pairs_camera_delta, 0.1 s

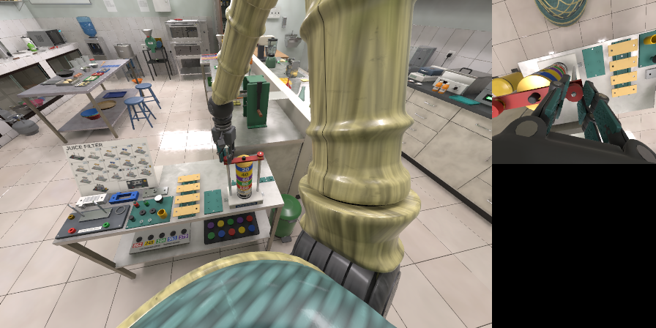R -84 -31 718, 1 72 69, -95 -22 24, 25. Base. Head -41 44. Camera 802, 0 -72 -69

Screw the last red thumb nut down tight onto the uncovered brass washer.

position x=-1 y=-1 z=+0 rotation rx=+0.0 ry=+0.6 rz=+0.6 grip=-25 | base forward=+0 left=+0 turn_left=+0.0
